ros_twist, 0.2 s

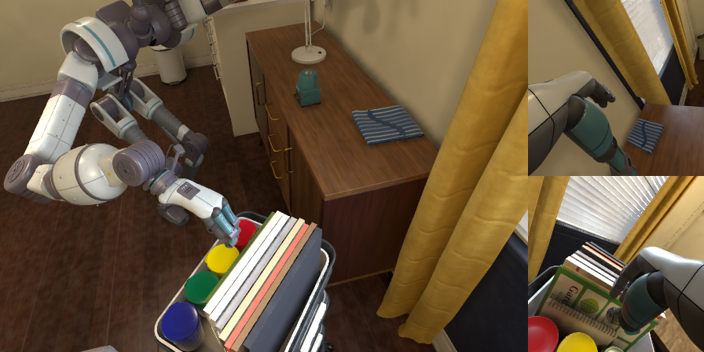R 887 -506 124, 34 0 -94, 94 -1 34, 19, tips 21 39 153, 30 78 154, 6 78 154. L 713 179 516, 26 -1 -97, -97 0 -26, 119, tips 22 14 152, 30 -130 154, 6 -130 154. Camera 1248 -816 763, -42 57 -71, 84 53 -8

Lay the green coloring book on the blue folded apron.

right_twist: {linear: {x: 0.061, y: -0.003, z: -0.030}, angular: {x: 0.00, y: 0.00, z: 0.04}}
right_gripper: {position: 0.019}
right_thumb: {thumb_x: 0.000, thumb_y: 0.000, thumb_z: 0.000}
right_index: {index_x: 0.000, index_y: 0.000, index_z: 0.000}
right_middle: {middle_x: 0.000, middle_y: 0.000, middle_z: 0.000}
left_twist: {linear: {x: 0.001, y: 0.001, z: -0.001}, angular: {x: 0.00, y: 0.00, z: 0.00}}
left_gripper: {position: 0.119}
left_thumb: {thumb_x: 0.000, thumb_y: 0.000, thumb_z: 0.000}
left_index: {index_x: 0.000, index_y: 0.000, index_z: 0.000}
left_middle: {middle_x: 0.000, middle_y: 0.000, middle_z: 0.000}
